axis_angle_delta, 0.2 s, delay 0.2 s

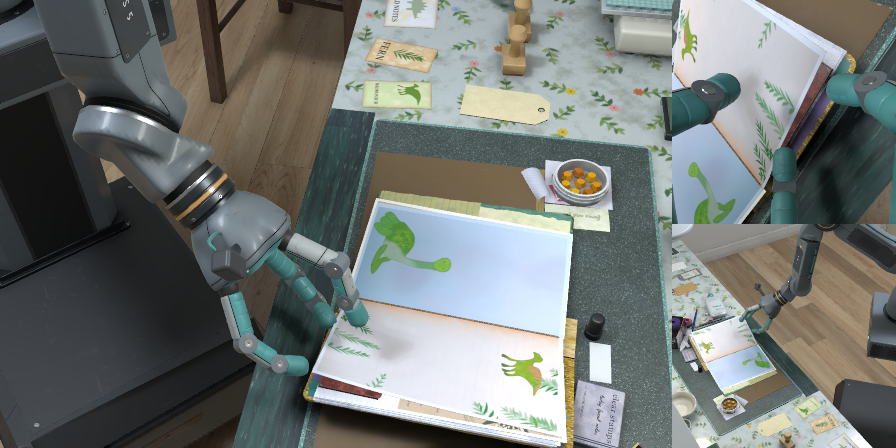R 649 97 68, 71 29 -64, -45 -52 -73, 62, tips 0 -39 146, 33 19 146, -33 20 146. Camera 1019 -128 693, -56 37 -74, 57 82 -2

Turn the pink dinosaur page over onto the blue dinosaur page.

position: -0.5 1.9 2.1; rotation: -0.30 -0.15 0.94 15.7; gripper: 6.2; thumb: 0.0 0.0 0.0; index: 0.0 0.0 0.0; middle: -0.1 0.0 0.0
